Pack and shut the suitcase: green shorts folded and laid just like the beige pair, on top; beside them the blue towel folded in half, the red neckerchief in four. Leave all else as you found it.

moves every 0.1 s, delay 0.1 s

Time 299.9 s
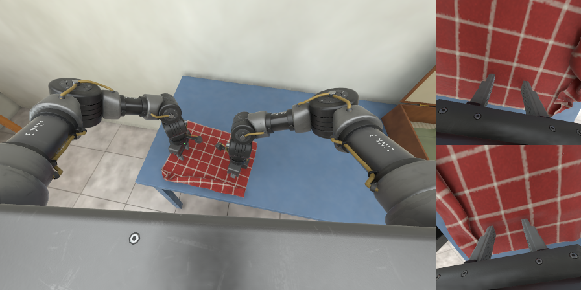C560 R519685323500600500533500594049e572585322 L460685343500600500467500406049e413582325 E503560

R500502500
R500502500 L500502499
R501502499 L499502500
R501502499 L499503500
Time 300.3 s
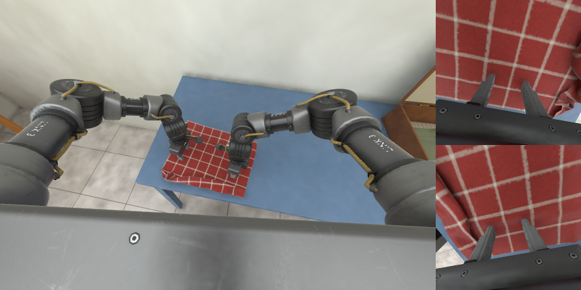C560 R519686323500600500533500594049e572586322 L460686343500600500467500406049e413582325 E503560

R500502500 L500503500
R500502500
R500502500500500500494 L500502499500500500494
R500502500 L500502499
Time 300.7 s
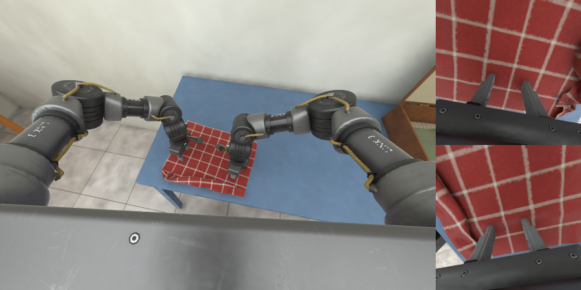C560 R519686323500600500533500594049e572586322 L460687343500600500467500406049e413583325 E503560

R500502500 L500503500
R500502500 L500502500
R500502500500500500496 L500502500500500500496
R500502500 L500502500
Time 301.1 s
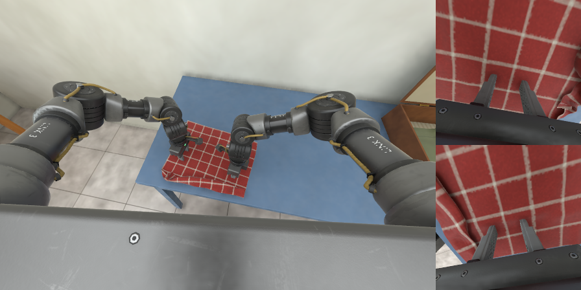C560 R519688323500600500533500594039e571587321 L460688343500600500467500406039e413584325 E503560

R500502500 L500503500
R500502500
R500503500
L500502500
hold
R500502500
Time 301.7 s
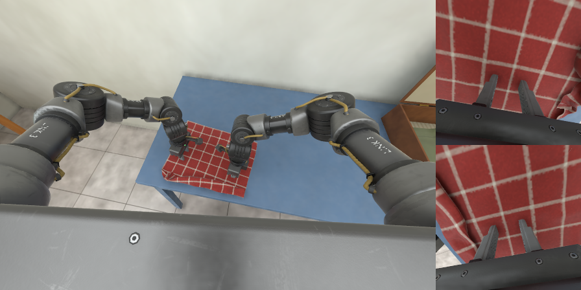C560 R519688323500600500533500594039e571587322 L460688344500600500467500406039e414584325 E503560

hold
hold
hold
hold
hold
L500503500
hold
L500502500
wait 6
L500503500
hold
L500502500
hold
hold
hold
hold
L500503500
hold
L500502500
hold
hold
hold
L500503500
hold
L500502500
hold
hold
hold
hold
L500503500
hold
L500502500
hold
hold
R500503500 L500503500
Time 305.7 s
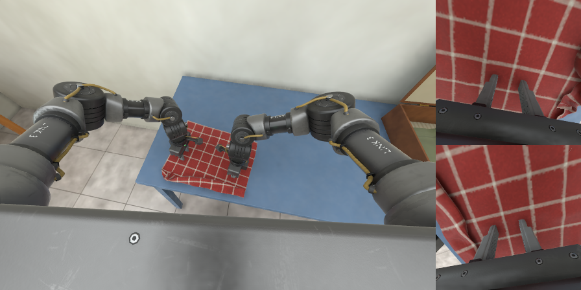C560 R519688323500600500533500594039e571587322 L460688344500600500467500406039e413584325 E503560

hold
R500502500 L500502500
R500502500500500500495 L500502500500500500495
hold
L500503500
hold
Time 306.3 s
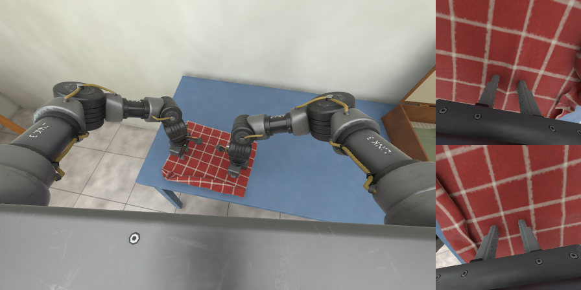C560 R519688323500600500533500594034e572587322 L460688344500600500467500406034e413584325 E503560

L500502500
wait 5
R500503500 L500503500
hold
R500502500 L500502500
hold
hold
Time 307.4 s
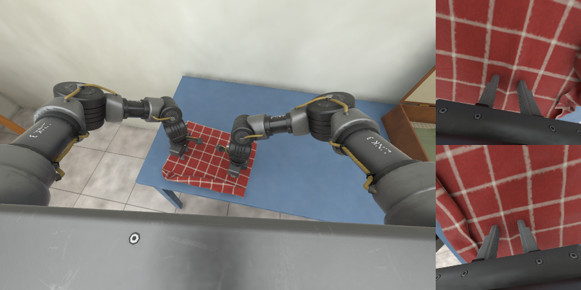C560 R519688323500600500533500594034e571587321 L460688343500600500467500406034e413584325 E503560

L500503500
hold
L500502500
hold
R500503500
hold
R500502500
L500503500
hold
L500502500
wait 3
L500503500
hold
L500502500
R500503500
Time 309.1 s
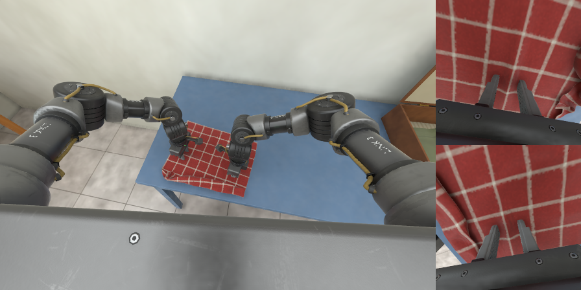C560 R519688323500600500533500594034e571587322 L460688344500600500467500406034e413584325 E503560

hold
R500502500
L500503500
hold
L500502500
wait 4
L500503500
R500503500
L500502500
R500502500
hold
L500503500
hold
L500502500
hold
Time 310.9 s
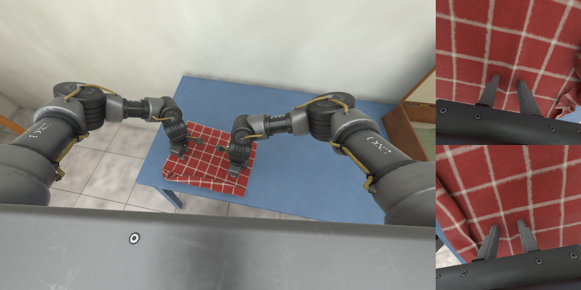C560 R519688323500600500533500594034e571587321 L460688344500600500467500406034e413584325 E503560

R500503500500500500495 L500502500500500500495
hold
R500502500
hold
R500502501500500500495 L500503500500500500495
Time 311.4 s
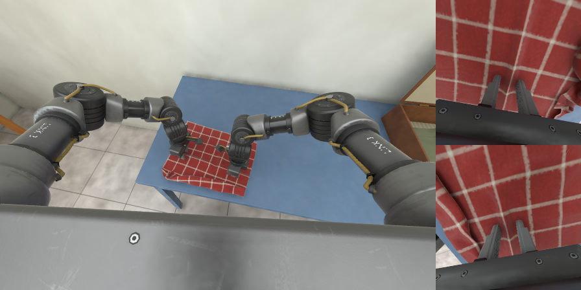C560 R519688323500600500533500594029e572587321 L460688344500600500467500406029e413584325 E503560

hold
R500502500500500500496 L500502500500500500495
hold
R501503500500500500497
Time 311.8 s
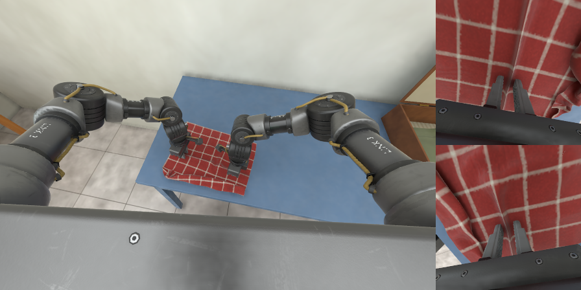C560 R519688323500600500533500594020e571587322 L460688343500600500467500406019e413584325 E503560

hold
R501502500500500500497 L500503501500500500495
hold
R500502501500500499496 L500502501500500500496
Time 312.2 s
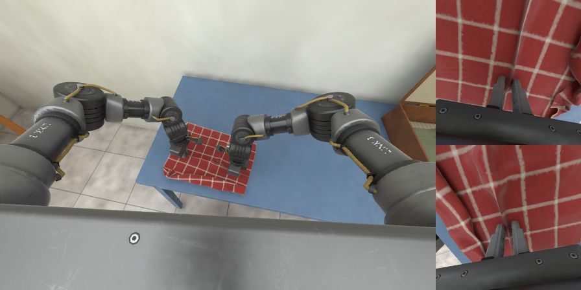C560 R519688323500600500533500594015e572587322 L460688344500600500467500406014e414584325 E503560

hold
R500503500500500500497 L499502500500500500497
hold
R501502500500500500497 L500503500500500500497
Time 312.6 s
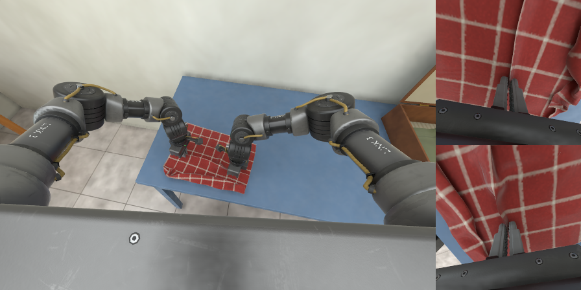C560 R519688323500600500533500594006e571587322 L461688344500600500467500406006e414584325 E503560

hold
hold
L500502501
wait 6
R501499501 L499499500
R501494501 L499494500
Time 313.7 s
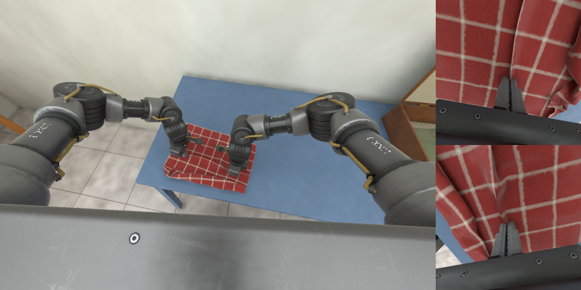C560 R519688323500600500533500594002e572587322 L460688344500600500467500406002e413584325 E503560

R500487501 L499487501
R500482500 L500481500500499500500
R500478500 L500478500
R501475501 L501475500
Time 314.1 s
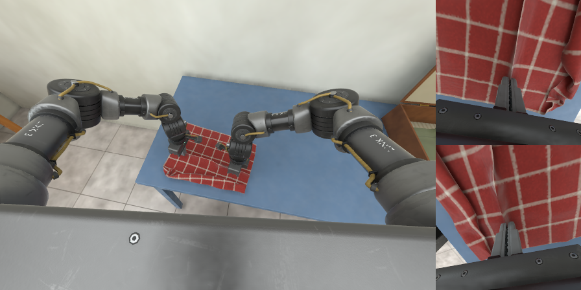C560 R519682323500600500533500594002e573583323 L460682343500600500467500405002e411580326 E503560

R502473502 L501474500
R502473502 L501473501
R502474502e504478507 L501473502
R501474502e502474508 L502473503
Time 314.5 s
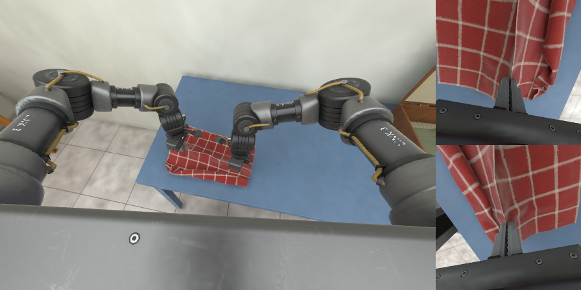C560 R520671323500600500533500594002e575576325 L460672344500600500467500405002e409574327 E503560

R502473503e501470508 L503473503
R503473503e503472506 L503473503
R503474503e502471505 L503474504e502476506
R503475503e501469505 L503475504e505472507
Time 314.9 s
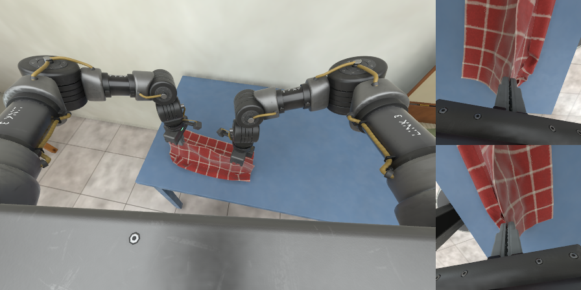C560 R521661325500600500533500594002e575565328 L461661345500600500467500405002e409566329 E503560

R503475504500501500500e501471504 L504474505501501500500e505473506
R503475504501502500500 L504475505e501478503
R503475504502502499500 L504475506502502500500e503479503
R504476504502502499500e499475501 L505476508502503499500e503475503
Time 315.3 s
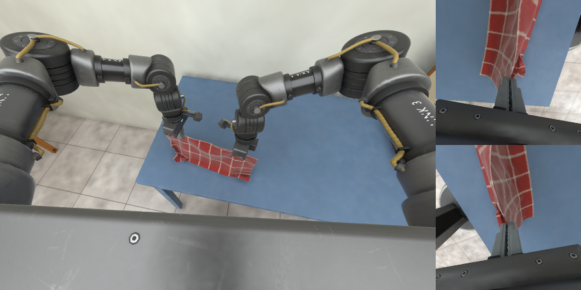C560 R522651326500600501534499594002e576556329 L463651347500600501467501406002e409558330 E503560

R504475505502503499500e498468501 L506475509502503499500e504474503
R504476506502503499500e500471500 L506476510502502499500
R505476506502502499500e502476499 L507476511503502499500
R505477505502502499500 L507477512503503499500
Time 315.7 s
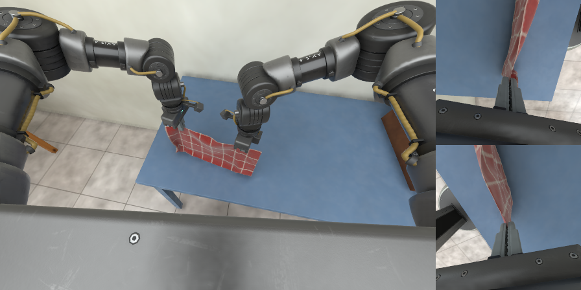C560 R524640329502600505538495592002e576543329 L465640351502600505463505407002e411547331 E503560

R505478505502502499500 L507479511
R504482504502502499500e499480497 L507482510501502499500
R503486504e497479497 L505486508502502499500
R501491503501501499500e497482498 L504490506
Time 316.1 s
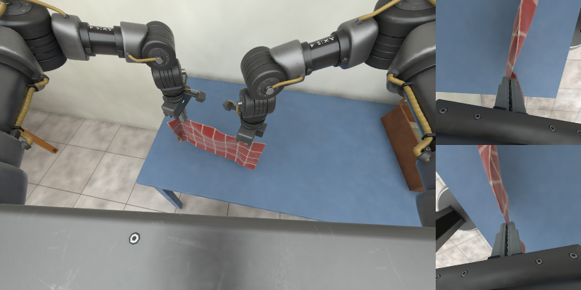C560 R525631331503600507540492591002e576534328 L468632355503600507460508409002e412542332 E503560

R500494502 L502494503
R500499500500501500500
R501500500
hold
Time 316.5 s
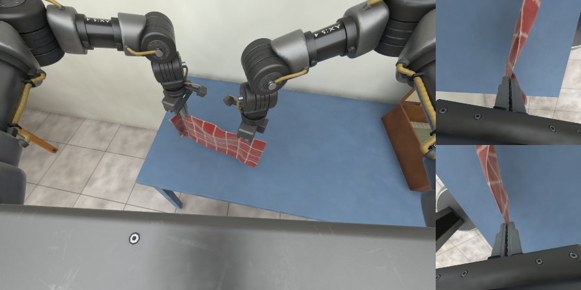C560 R526630331504600508541491591002e576532328 L469630357503600508459509409002e413541332 E503560

hold
hold
hold
hold
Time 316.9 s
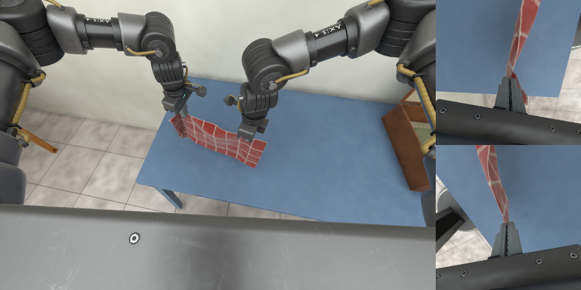C560 R526630331504600508541491591002e576532328 L469630357503600508459509409002e413541332 E503560

hold
hold
hold
hold
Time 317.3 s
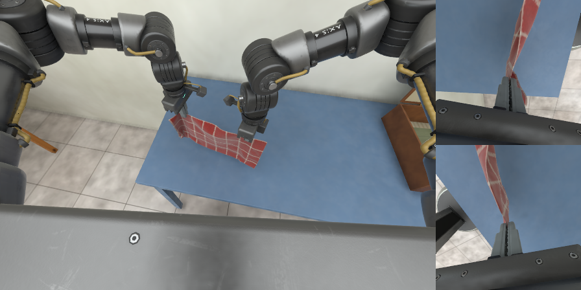C560 R526630331504600508541491591002e576532328 L469630357503600508459509409002e413541332 E503560

R498499497 L499499498
R496499494 L497499496500501500500e500492499
R494498490499501500500 L495498493499502500500e497488498
R492498486499502501500 L494498490499502501500e496489498
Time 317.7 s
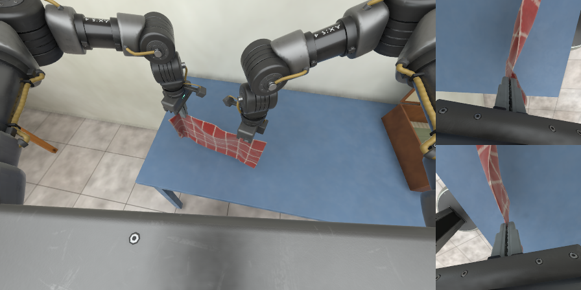C560 R525630330504600508541492591002e575532328 L468630356503600508459509409002e412538331 E503560

R490498483499503501500 L493498487498502501500e494494498
R489498481498503501500 L492497486498503501500
R489497480498503501500 L491497486498503501500
R489497480498502501500 L491497486498503501500
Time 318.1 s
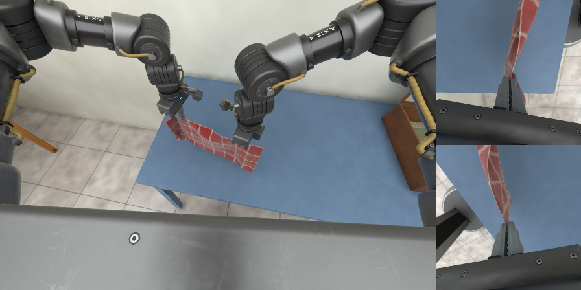C560 R521629323503600505545494589002e571532328 L465629350502600506455506411002e409537330 E503560

R488497480499502501500 L492497485498503501500
R488497479498503501500 L492497485499503501500
R489498480498503501500 L491498486499503501500
R489498480498503501500 L491497486498503501500
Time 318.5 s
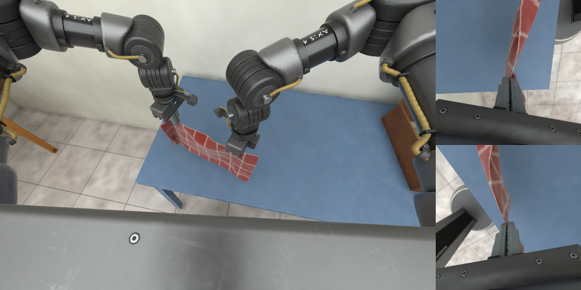C560 R517628315502600504548496588002e568532329 L462628345501600504452504412002e407536329 E503560

R488497480 L491497485498503501500e492489496
R489497480499502500500 L492497486498502500500e496486496
R490497482498503501500 L492497487498502500500e495488496
R491498484 L493498489498502501500
